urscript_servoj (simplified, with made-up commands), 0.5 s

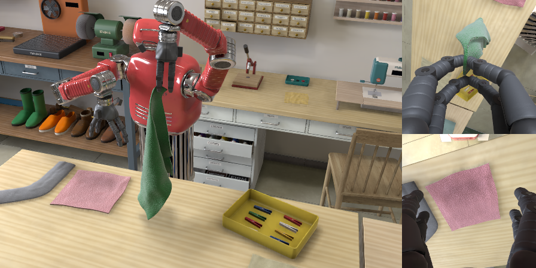R joints 93 6 -65 88 87 -114 -8, 470 40 204, 0 0 -100, 0 100 0, 126, tips 18 -74 147, 18 74 147, -18 74 147, -18 -74 147. L joints -31 147 65 52 117 -115 46, 531 360 511, 17 3 -99, -85 -50 -16, 0, tips 17 0 145, 18 -10 146, -18 -4 147, -18 5 146. Torso joints 398. Camera 1613 1100 1074, -76 -43 -49, -50 87 2
right: servoj([1.6211, 0.1008, -1.1423, 1.5427, 1.5270, -1.9954, -0.1445])
right: rq_move(0)
right: set_thumb([0.018, -0.074, 0.147])
right: set_index([0.018, 0.074, 0.147])
right: set_middle([-0.018, 0.074, 0.147])
right: set_ring([-0.018, -0.074, 0.147])
left: servoj([-0.5376, 2.5645, 1.1420, 0.9086, 2.0340, -1.9996, 0.8028])
left: rq_move(255)
left: set_thumb([0.017, 0.000, 0.145])
left: set_index([0.018, -0.010, 0.146])
left: set_middle([-0.018, -0.004, 0.147])
left: set_ring([-0.018, 0.005, 0.146])
set_torso([0.398])

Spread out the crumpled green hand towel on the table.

left: servoj([-0.4749, 2.5014, 1.1231, 1.0590, 2.0717, -1.9741, 1.0853])
left: set_thumb([0.019, -0.025, 0.128])
left: set_index([0.018, 0.028, 0.120])
left: set_middle([-0.018, 0.035, 0.117])
left: set_ring([-0.018, -0.033, 0.117])
